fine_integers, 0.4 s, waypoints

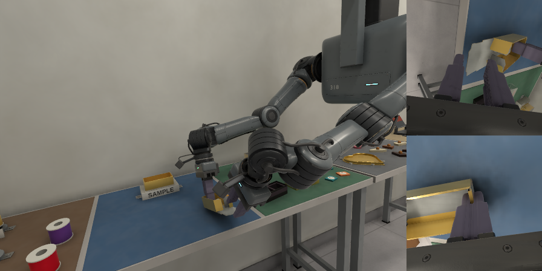R 662 -98 28, 5 31 -95, -1 -95 -31, 3. L 665 87 91, 5 -57 -82, -2 -82 57, 30. Base. Camera 901 519 377, -35 -92 -19, -92 38 -10
66184,-9791,2801,-28216,312,-694,268,66474,8749,9051,25332,-38,689,2951,0,0,0

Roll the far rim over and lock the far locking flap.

66259,-9777,2891,-28221,316,-702,20,66516,8762,8270,25333,6,678,2951,-3,9,3
